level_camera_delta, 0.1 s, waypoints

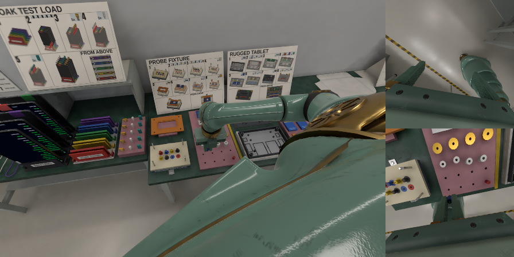R 64 567 318, 0 100 0, 99 0 16, 10. L -545 426 -141, 0 100 0, 79 0 62, 110. Base. Head -38 53. Camera 680, 0 80 60, 100 0 0

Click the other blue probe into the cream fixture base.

R396499502501500500490 L500500500 B500500500 E501500
